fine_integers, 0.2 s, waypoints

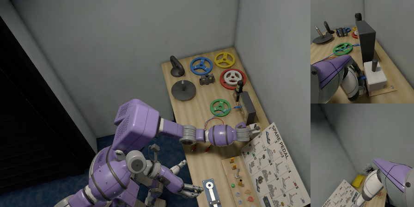R 381 -129 1465, 58 53 -62, 63 -77 -7, 96, tips 15 -12 123, 21 106 124, 4 106 125, -13 107 122. L 605 395 890, 44 9 -90, 53 -83 17, 0, tips 15 -36 106, 19 -56 108, 6 -44 63, -10 -43 56. Base. Camera 484 -520 2575, -23 51 -83, 96 24 -13
38117,-12932,146488,-24126,-8165,-11316,9600,1495,-1203,12307,2112,10564,12425,395,10632,12533,-1254,10667,12163,60532,39519,89045,28820,8949,7069,0,1514,-3590,10564,1850,-5640,10800,638,-4449,6305,-1006,-4333,5573,0,0,0

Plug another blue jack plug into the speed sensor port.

38226,-12929,146458,-24134,-8158,-11311,9600,1492,-1200,12307,2112,10562,12425,393,10631,12533,-1256,10666,12164,61306,39909,89148,28805,8940,7140,0,2131,-5892,9060,2378,-3511,9132,638,-4462,6331,-1006,-4337,5664,43,-40,-1
